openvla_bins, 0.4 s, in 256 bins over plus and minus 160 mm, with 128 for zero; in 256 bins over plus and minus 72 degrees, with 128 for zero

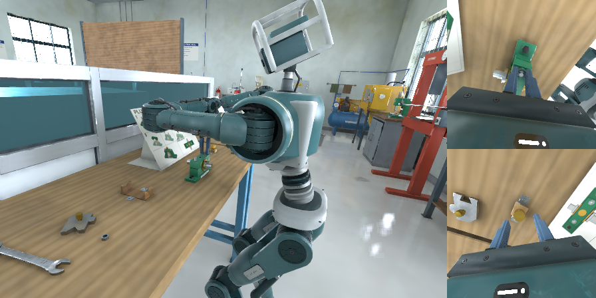R -62 -58 1246, -7 95 31, -95 3 -31, 49. L -87 9 972, -7 95 30, 97 14 -21, 16. Base. Camera 412, 6 -95 -31

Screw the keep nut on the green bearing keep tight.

128 128 128 128 128 128 114 128 127 128 128 128 128 62 128 128 128
